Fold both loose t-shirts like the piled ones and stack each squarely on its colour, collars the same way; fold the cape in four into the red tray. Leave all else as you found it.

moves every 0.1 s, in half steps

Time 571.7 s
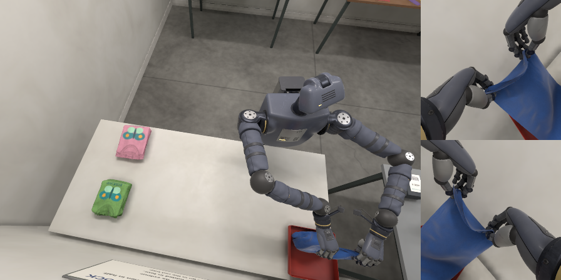C566 R634750224502588453521453414000t515544623i521557625m504557625r487553622l473555610e555689288 L668750218483588456548547575000t516457622i521443625m504442624r488445622l472444609e731716324

R495514479497500500500 L497514480497500500500
R495514479497500500500 L495514479e488498483
R497512480497500500500 L495512479497500500500
R497508489 L498506487
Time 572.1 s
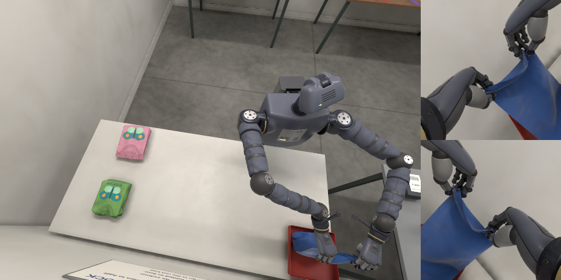C566 R633753219501587451521452415000t515544623i521557625m504557625r487553622l473555610e555693288 L667753213483587454548548574000t516457622i521443625m504442624r488445622l472444609e729716320

L500504497
hold
hold
R500498500
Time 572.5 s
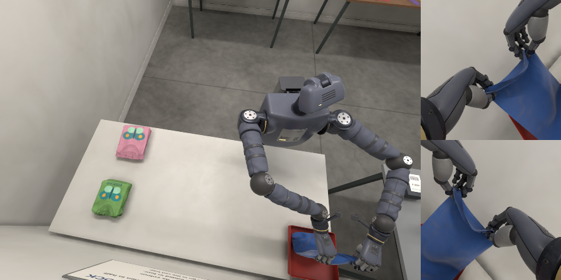C566 R633753218501587451521452415000t515544623i521557625m504557625r487553622l473555610e555693287 L667753213483587454548548573000t516457622i521443625m504442624r488445622l472444609e729717320

hold
hold
hold
hold
R500486508 L502486507
